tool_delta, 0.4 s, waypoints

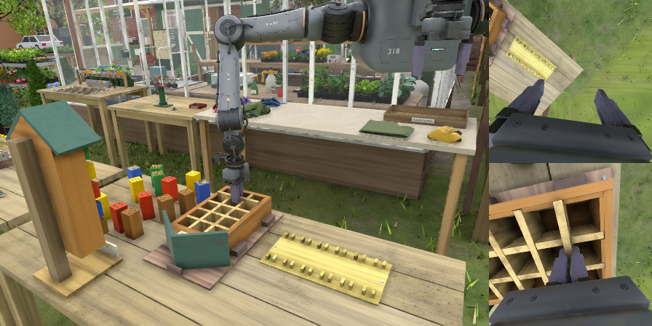R -51 569 1065, 0 100 0, 54 0 84, 10. L 485 130 883, 0 100 0, 100 0 -4, 94. Base. Camera 657, -2 38 93, 100 5 0

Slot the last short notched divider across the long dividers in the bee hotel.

R500500509500500500490
